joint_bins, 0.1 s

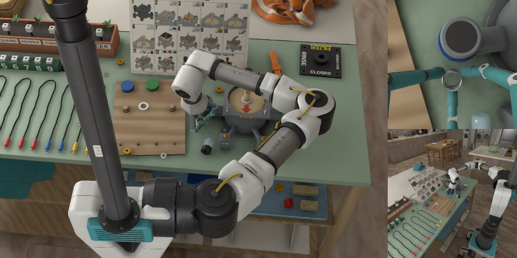R joints 91 45 -92 109 -111 85 18, 542 -155 33, 26 -10 -96, -67 -74 -10, 27, tips 0 -19 199, 16 9 199, -19 11 199. Torso joints 292. Base. Camera -456 -204 1411, 57 4 -82, 4 -100 -2

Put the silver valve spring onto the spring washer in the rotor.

128 128 128 128 128 128 128 17 128 128 128 128 128 128 128 128 128 128 128 128 128
